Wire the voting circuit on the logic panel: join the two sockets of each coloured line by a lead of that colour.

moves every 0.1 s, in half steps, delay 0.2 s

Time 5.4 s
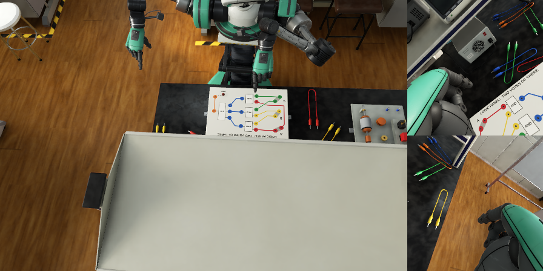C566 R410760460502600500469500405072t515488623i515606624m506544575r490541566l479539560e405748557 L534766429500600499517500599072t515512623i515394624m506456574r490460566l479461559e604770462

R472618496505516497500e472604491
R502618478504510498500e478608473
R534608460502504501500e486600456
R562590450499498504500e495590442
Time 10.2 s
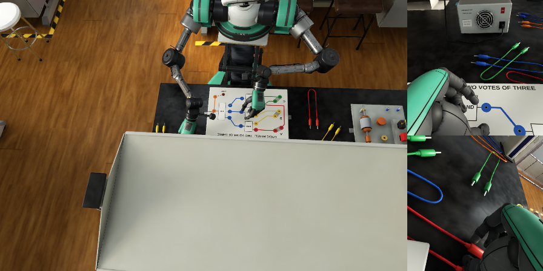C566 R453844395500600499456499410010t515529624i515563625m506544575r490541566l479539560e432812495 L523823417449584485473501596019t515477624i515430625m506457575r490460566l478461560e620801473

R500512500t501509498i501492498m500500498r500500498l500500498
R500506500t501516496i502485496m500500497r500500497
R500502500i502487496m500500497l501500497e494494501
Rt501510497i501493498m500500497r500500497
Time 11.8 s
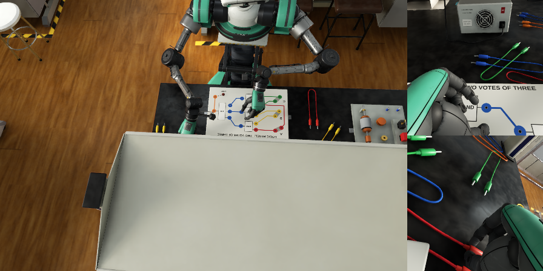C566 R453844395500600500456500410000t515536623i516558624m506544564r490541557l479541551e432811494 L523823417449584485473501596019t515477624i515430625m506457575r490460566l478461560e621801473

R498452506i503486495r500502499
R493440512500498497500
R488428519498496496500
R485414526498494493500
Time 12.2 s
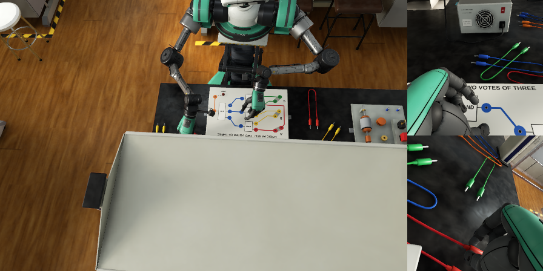C566 R453835395500600500457500410000t515536624i517558624m506545563r490543556l478542551e431809494 L523823417449584485473501596019t515477624i515430625m506457575r490460566l478461560e621801473

R482402529498494493500
R484396530499494494500e475462506
R484396530499494494500t503514495e478458503
R484396530501492493500
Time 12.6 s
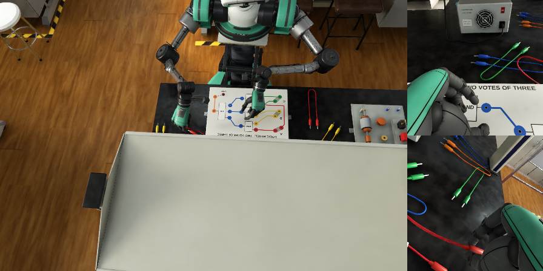C566 R450817401504600498460500408000t514536624i518557625m506545563r490543556l478542551e426804495 L523823417449584485473501596019t515477624i515430625m506457575r490460566l478461560e621801473

R486396530499492492500
R491396528498494493500
R495394526499494494500
R501394524501492493500
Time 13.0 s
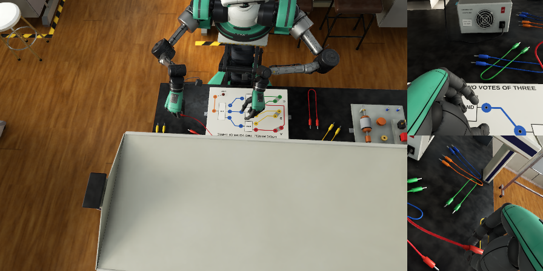C566 R447795407510600497465501406000t515536624i518557625m506545563r490543556l478542551e422796496 L523823417449584485473501596019t515477624i515430625m506457575r490460566l478461560e621801473

R505394522499492492500
R511394521498494493500
R514394521499494494500e516434487
R518394519499492494500t504513495i501486494e510420497
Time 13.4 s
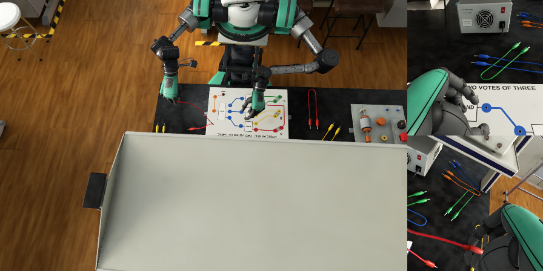C566 R448773412515599497470502405000t515536624i518557625m506545563r490543556l478542551e423786493 L523823417449584485473501596019t515477624i515430625m506457575r490460566l478461560e621801473

R522396517498492493500e508414506
R522394517498494493500e519418505
R526396515498494493500e529420502
R538404510497492490500e536422503 Le501502498
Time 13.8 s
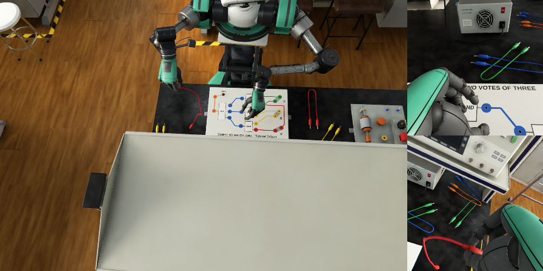C566 R452751416520598497475502403000t516536624i517557624m506545563r490543556l478542551e426770491 L523823417449584485473501596019t515477624i515430625m506457575r490460566l478461560e621801473

R553416501496490489500e544432499
R571444487496486486500
R588478475494484485500
R586508471496486486500
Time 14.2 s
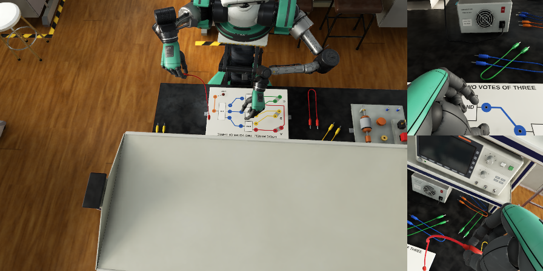C566 R461732417527596496481501402000t517536624i517557624m506545563r490543556l478542551e434754492 L523823417449585485473501596019t515477624i515430625m506457575r490460566l478461560e621801473

R572526473497490488500
R545540482497494490500
R520550490498496493500
R504548498
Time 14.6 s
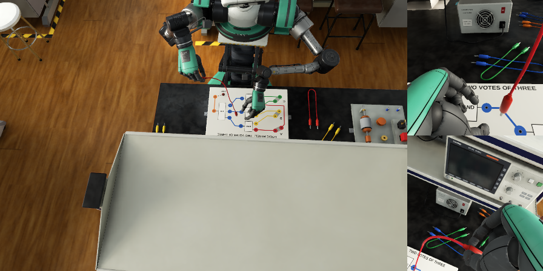C566 R478734412536593497491500400000t517536624i517557624m506545563r490543556l478542551e442754487 L523823417449584485473501596019t515477624i515430625m506457575r490460566l478461560e621801473

R500536500t501514496
R502518501
hold
R500500503
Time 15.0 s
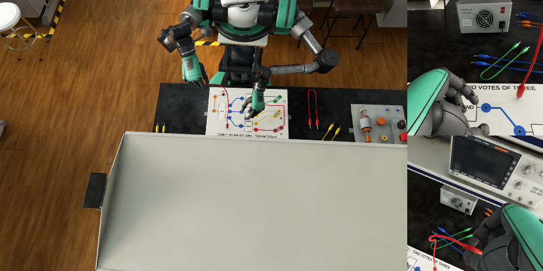C566 R479743411537593497492500400000t516536624i517557624m506545563r490543556l478542551e438763486 L523823417449585485473501596019t515477624i515430625m506457575r490460566l478461560e621801473

R499500502
hold
L498500499
L489502494499500502500
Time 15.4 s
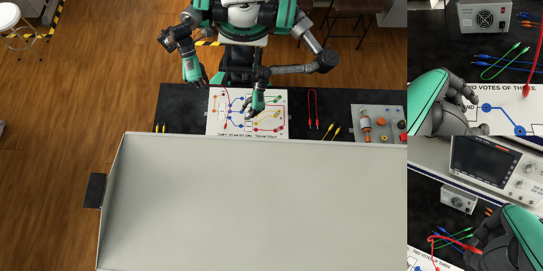C566 R479743411538593497492500400000t516536624i517557624m506545563r490543556l478542551e437763486 L523823417449584485473501596019t515477624i515430625m506457575r490460566l478461560e621801473

L479506488499500504500
L465512477497500508500
L452516470493500509500
L443520465490500513500
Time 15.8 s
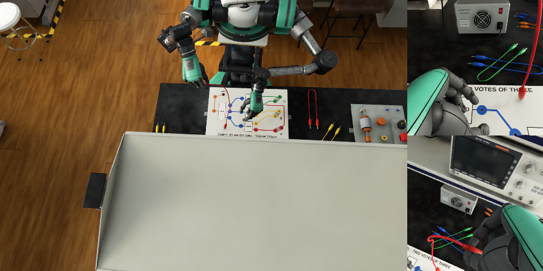C566 R479743411537593497492500400000t516536624i517557624m506545563r490543556l478542551e438763486 L520824415447583484473501596019t515477624i515430625m506457575r490460566l478461560e619802472

L442518464490500513500
L445512469494500511500e456512485
L450504479495500506500
L460496486
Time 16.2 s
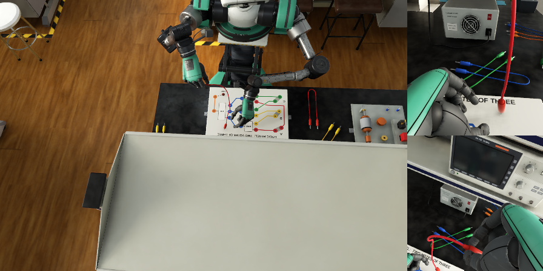C566 R479743411537593497492500400000t516536624i517557624m506545563r490543556l478542551e438763486 L508828408440578480473504596019t515477624i515430625m506456575r490460566l478461560e610807469

L468498492
L482496494
hold
hold
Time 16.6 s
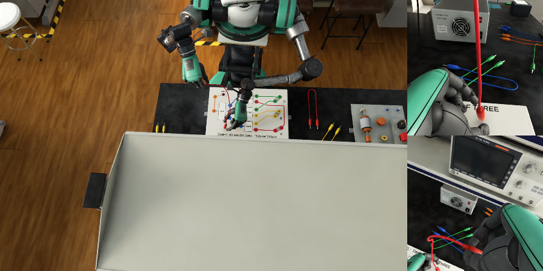C566 R479743411537593497492500400000t516536624i517557624m506545563r490543556l478542551e437763486 L500828405439576479473505596019t515477624i515430625m506456575r490460566l478461560e602808466

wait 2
Lt500498501i500503500
Lt500496501i500505500
Lt500495500i500505500
Lt500494500i500505500
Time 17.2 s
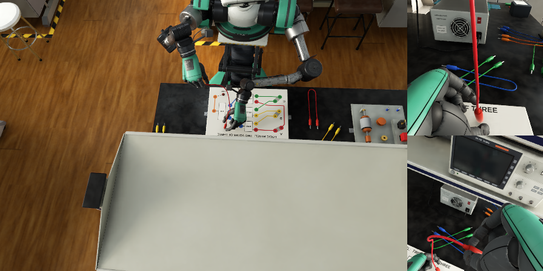C566 R479743411537593497492500400000t516536624i517557624m506545563r490543556l478542551e437763486 L500828404439576479473505596017t515476624i515431625m506457575r490460566l478461560e602808466

Lt500494500i500505500
Li500505500
Lt500495500i500506500
Lt500495500i501506500
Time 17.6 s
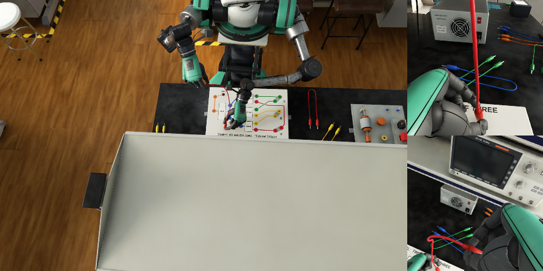C566 R479743411537593497492500400000t516536624i517557624m506545563r490543556l478542551e437763486 L500828405439576479473505596007t515469625i516437626m506457575r490460566l478461560e602808466

Lt500495500i501506500
Lt500496499i501504499
Lt501490496i502510496m500500497r500499498l500500498
Lt501484493i502516493r500500497l501500497
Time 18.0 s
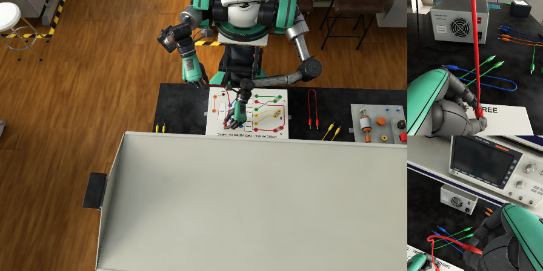C566 R479743411537593497492500400000t516536624i517557624m506545563r490543556l478542551e437763486 L500828405439576479473505596002t515466625i516441626m506457575r490460566l478461560e602808466

Lt502482493i503517493m500500497r500500497
Lm500500497r500500497l501499497
Rt501514495 Lm500500497r500500497
Lm500500497r500500497l501500498
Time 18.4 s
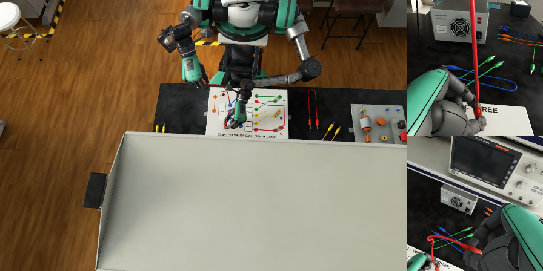C566 R479743411537593497492500400000t516536624i517557624m506545563r490543556l478542551e437763486 L500828404439576479473505596000t515465624i517443625m506456571r490460563l479461557e602808466

Lm500500497r500500497l500500498
hold
Lt503484495i500517493m500500497r500499497l500500498
hold
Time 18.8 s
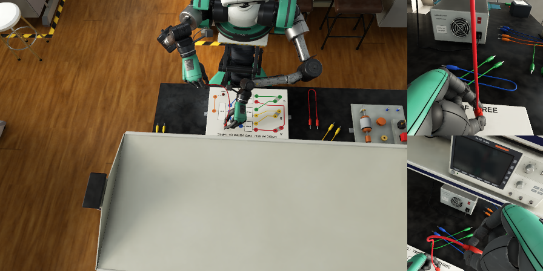C566 R479743411537593497492500400000t516536624i517557624m506545563r490543556l478542551e437763486 L500828404439576479473505596000t515464624i519443626m506456567r490460560l479460554e602808466

Lt504484494m500500497r500499498l500499498
hold
hold
Lt502483494i503516494m500499499r500499499l500499499
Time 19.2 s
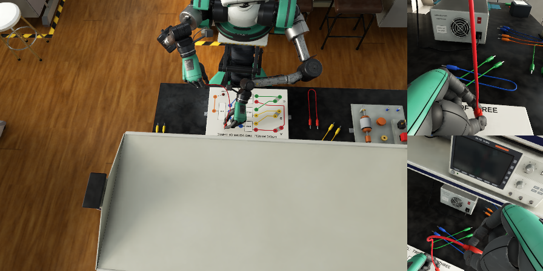C566 R479743411537593497492500400000t516536624i517557624m506545563r490543556l478542551e437763486 L500828404439576479473505596000t516465624i516443625m506456564r490459557l478460552e602808466

hold
hold
Re493492505 Lr499498499
Re484482513
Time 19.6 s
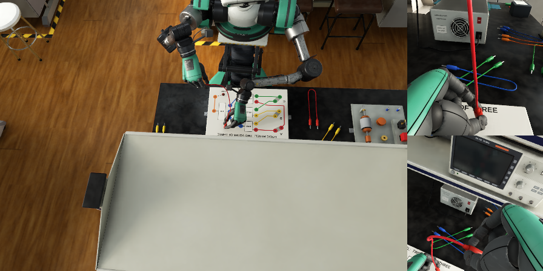C566 R479743411537593497492500400000t516536624i517557624m506545563r490543556l478542551e437763486 L500828404439576479473505596000t517465624i516443625m506455563r490458556l478458551e602808466

Re481476518
Re478472521
Re481468524 Le500504500
hold
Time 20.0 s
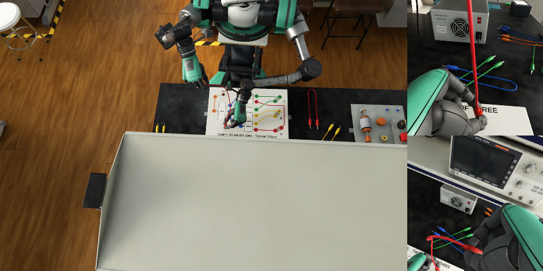C566 R479743411537593497492500400000t516536624i517557624m506545563r490543556l478542551e435760488 L500827404439576479473505596000t517464624i516443625m506455563r490457556l478458551e602808466

Re494488508
hold
hold
hold
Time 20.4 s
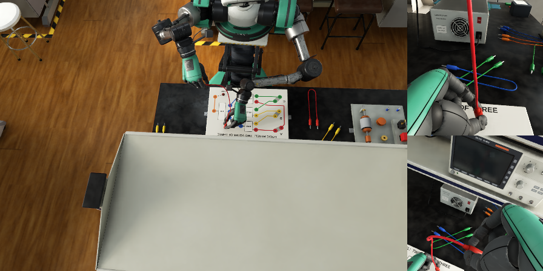C566 R479743411538593497492500400000t516536624i517557624m506545563r490543556l478542551e432756491 L500827404439576479473505596000t517464624i516443625m506455563r490457556l478458551e602808466

hold
L501498498
R498504503 L502492501
R492520504499502494500 L502478501
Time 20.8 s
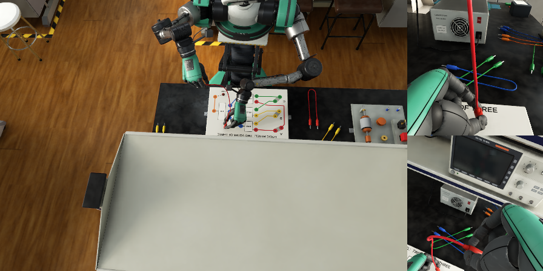C566 R479744411538593497492500400000t516536624i517557624m506545563r490543556l478542551e432756492 L500828404439576479473505596000t517464624i516443625m506455563r490457556l478458551e602807466

R483544505497504488500 L502458501501500498500t501484495
R472572506496504479500 L502436501502504491500
R464594510495506473500 L506416502502508484500
R460614512495508468500e422598561 L510396503504512475500e487428474
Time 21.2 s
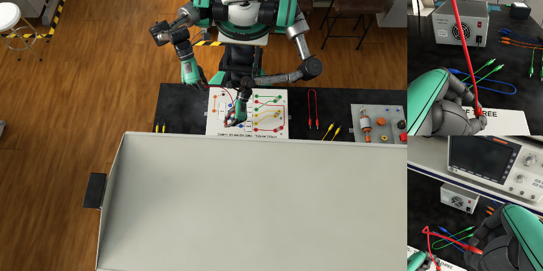C566 R478750411543590495490499400000t516536624i517557624m506545563r490543556l478542551e428761493 L501822405440577479473504596001t516465624i516443625m506455563r490457556l478458551e601806466

R464626513494508465500e427596577 L515382504505514468500
R467632512494506465500e439588584 L518374506506516464500
R476634511494506465500e453578582 L518376506506516464500
R487636507493508467500e466566575 L518376506506516464500
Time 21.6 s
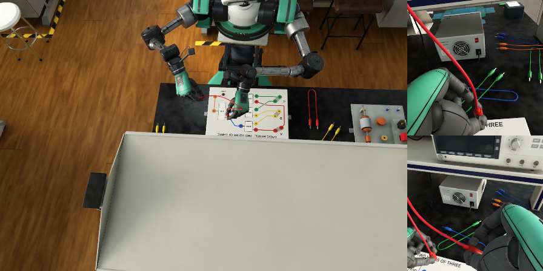C566 R471774413561578488485498401000t516536624i517557624m506545563r490543556l478542551e412780505 L504800405454588486482506598001t516464624i516443626m506455563r490457556l478458551e598792461

R506634502493508467500 L516378505506516464500
R530628498494508465500 L516378505504516465500
R547620496496508466500 L516386505504516465500
R556602493495508471500 L516400505504514470500
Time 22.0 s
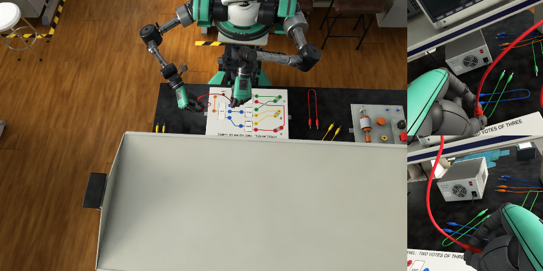C566 R470801414578560482479497402000t516536624i517557624m506545563r490543556l478542551e405795520 L508775407477597495495504600000t516464624i516443626m506455563r490457556l478458551e590773458

R553582494494506475500 L512418504503510477500
R542558495496506482500 L508440503501508483500e472446519
R527538498499504489500 L506462502500506487500e483458515
R513516500 L504480501499502494500e495478509
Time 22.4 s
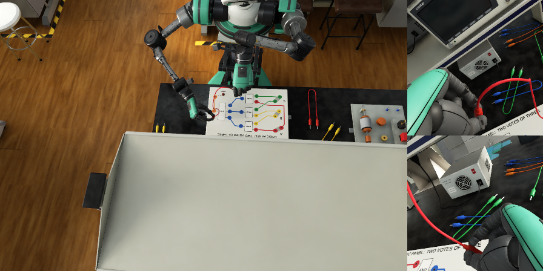C566 R481821412587543476474499403000t516536624i517557624m506545563r490543556l478542551e407807523 L512756408496600499505501600000t516464624i516443626m506455563r490457556l478458551e580757461

hold
hold
hold
hold
hold
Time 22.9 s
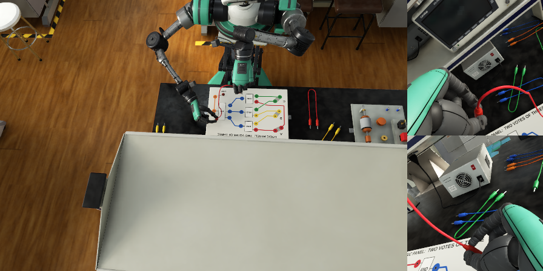C566 R484824412588540475473499404000t516536624i517557624m506545563r490543556l478542551e409810523 L512752408500600500507500600000t516464624i516443626m506455563r490457556l478458551e577751463

R500498500
hold
R500498500
hold
Lt501484494i503517493
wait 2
Rt501511496i502488495
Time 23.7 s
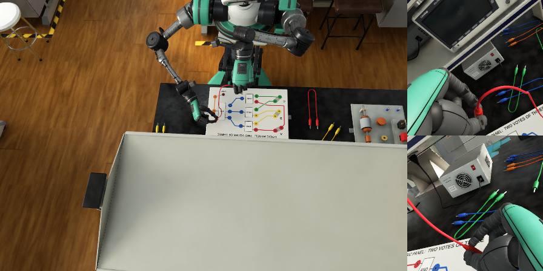C566 R484824412588540475473499404000t516536624i517557624m506545563r490543556l478542551e409810523 L512752408500600499507501600000t516464624i517443626m506455563r490457556l478458551e578751463

Rt500505498i500495498
Rt500499500i500501500
hold
Rt500499500i500502500
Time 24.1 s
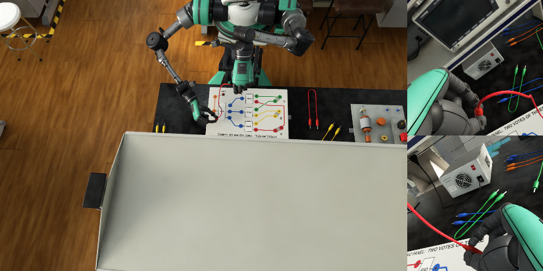C566 R484824412588540475473499404001t516535624i517557624m506545563r490543556l478542551e409810523 L512752408500600499507501600000t515464624i519443626m506455563r490457556l478458551e578751463

Rt500498500i500502500 Lt503484495i500517493
Rt501496500i500504500
Rt500495500m500500502r500499501l500499501
Rt500496500i499503500m500499505r500499502
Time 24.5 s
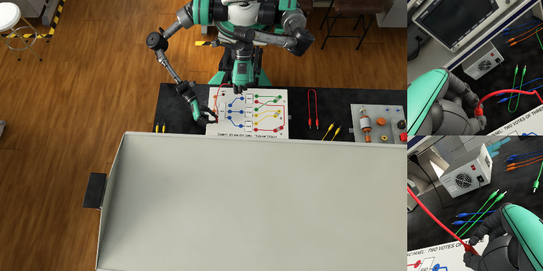C566 R484824412588540475473499404004t515534624i517560624m506545563r490543556l478542551e409810523 L512752408500600499507501600000t515464624i518443625m506455563r490457556l478458551e578751463

Ri499502501m500498507r500498506l500499504
Ri499502501m500498505r500499504l501499504
R486492504m500500502r500499506l501499506
R470482509500500503500m500500502r500499505
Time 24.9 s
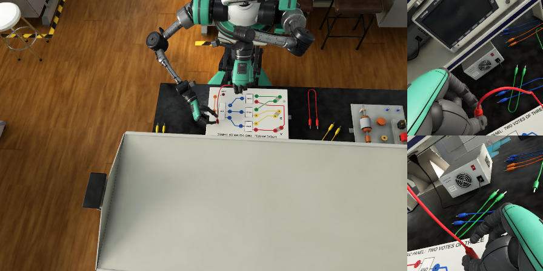C566 R484824412588540475473499404010t515529624i516564625m507544568r490542558l478540552e409810523 L512752408500600499507501600001t516465624i516443625m506455563r490457556l478458551e578751463

R467482512504504514500m500500502r500498503l500499504
R479488514511508529500m500499503r500500502l500500502e486468504
R489492514515512540500m500500502r500500501
R493494512515514545500t499498500i499502500m500500502
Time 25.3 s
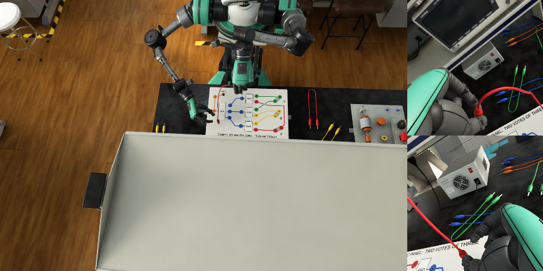C566 R479822414586544475472500404011t515529624i516565625m507543571r490540565l479539558e407807525 L512752408500600499507501600001t516465624i516443625m506455563r490457556l478458551e578751463

R496496512517514546500t499495500i499505500m500501502
R496496512515512545500t500495500
R497496510513510538500i500503500
R498498509511508531500
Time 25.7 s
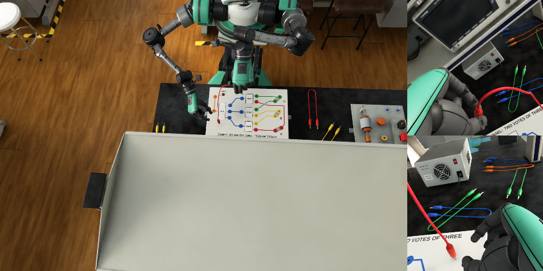C566 R476822416567570474463500407014t515527624i515567626m507543574r490540566l478539560e406802522 L512752408500600499507501600001t516465624i516443625m506455563r490457556l478458551e578751463

R499498504506506518500
hold
R500500500502500501500
hold
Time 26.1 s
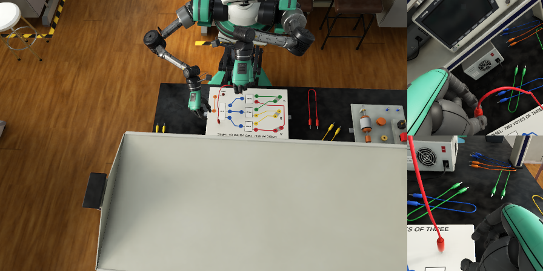C566 R475822418548584476457498410018t515524624i515570626m507544574r490540566l478539560e409801516 L512752408500600499507501600001t516465624i516443625m506455563r490457556l478458551e578751463

hold
hold
hold
R502500501
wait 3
R508506496498500499500
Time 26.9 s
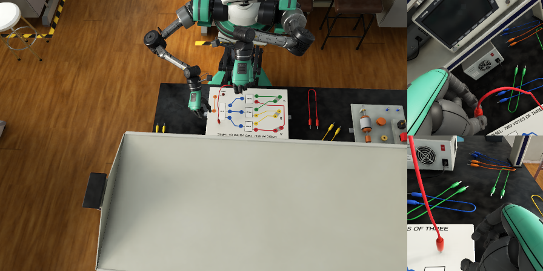C566 R475822418547585476457499410018t515524624i515570626m507544574r490540566l478539560e409801515 L512752408500600499507501600001t516465624i516443625m506455563r490457556l478458551e578751463

R516514492498500496500
R527522488498500493500
R534524483497500490500
R539518480
R539510483498500496500e521510473
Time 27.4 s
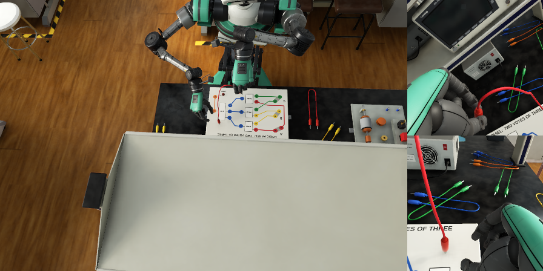C566 R478825416550583476457499410018t515524624i515570626m507544574r490540566l478539560e410803514 L512752408500600499507501600001t516465624i516443625m506455563r490457556l478458551e578751463

R534502486
R526498490
R515496494
hold
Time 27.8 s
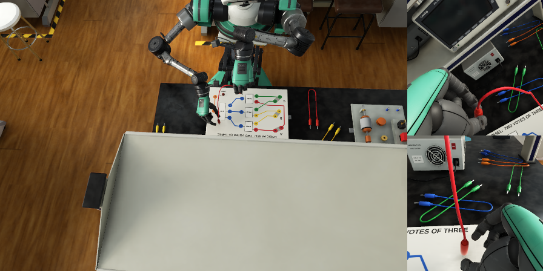C566 R486828413553581475457500410018t515524624i515570626m507544574r490540566l478539560e415806509 L512753408500600499507501600001t516465624i516443625m506455563r490457556l478458551e578751463

R500500500
hold
Rt500503500i500497500
Rt500505500i500495500
R500498500i500495500
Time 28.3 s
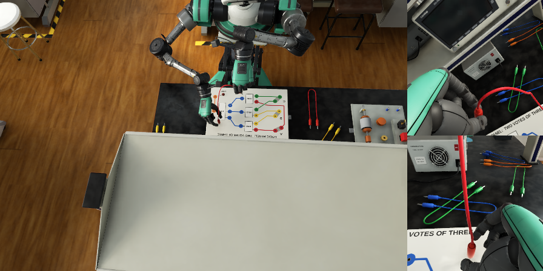C566 R488827412553581474457499410018t515524624i515570626m507544574r490540566l478539560e416806508 L512752408500600499507501600001t516465624i516443625m506455563r490457556l478458551e578751463

Rt500504500i500494500
Rt499503500i500494500
R500500500t500503500i501494500
Rt500503500i501494500
